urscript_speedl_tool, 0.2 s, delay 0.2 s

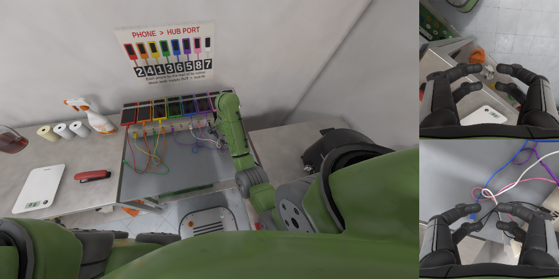R 68 640 409, 0 100 1, -60 -1 80, 23, tips 18 -20 131, 18 19 131, -18 20 131, -18 -19 131. L -572 635 -42, 0 100 0, -55 0 -84, 21, tips 18 18 131, 18 -18 130, -18 -19 130, -18 19 131. Base. Camera 738, 0 85 53, 100 0 0

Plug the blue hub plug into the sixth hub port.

speedl(in_tool([-0.043, -0.032, 0.128, -0.01, -0.02, 0.20]), a=5) # right
rq_move(208) # right
set_thumb([0.000, 0.000, 0.000]) # right
set_index([0.000, 0.000, 0.000]) # right
set_middle([0.000, 0.000, 0.000]) # right
set_ring([0.000, 0.000, 0.000]) # right
speedl(in_tool([0.000, 0.000, 0.000, 0.00, 0.00, 0.00]), a=5) # left
rq_move(214) # left
set_thumb([0.000, 0.000, 0.000]) # left
set_index([0.000, 0.000, 0.000]) # left
set_middle([0.000, 0.000, 0.000]) # left
set_ring([0.000, 0.000, 0.000]) # left
set_base([0.000, 0.000, 0.00])
